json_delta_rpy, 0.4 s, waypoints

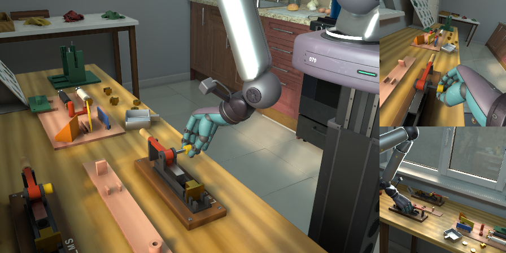R 355 -196 913, 43 -16 -89, -28 -96 3, 10, tips 14 32 124, 21 60 126, 3 53 125, -12 51 122, -27 52 109. Camera 820 396 1331, -56 -71 -43, -79 62 0

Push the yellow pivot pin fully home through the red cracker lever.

{"arm": {"position": {"x": 13.8, "y": -1.2, "z": 0.4}, "rotation": {"roll": 0.0, "pitch": -0.2, "yaw": 0.3}, "grip": 0.00, "thumb": {"thumb_x": 2.7, "thumb_y": 12.8, "thumb_z": -3.4}, "index": {"index_x": -0.6, "index_y": -11.7, "index_z": -4.1}, "middle": {"middle_x": 0.7, "middle_y": -3.3, "middle_z": -1.3}, "ring": {"ring_x": 0.0, "ring_y": -0.1, "ring_z": 0.0}, "little": {"little_x": 0.1, "little_y": 0.0, "little_z": 0.0}}}
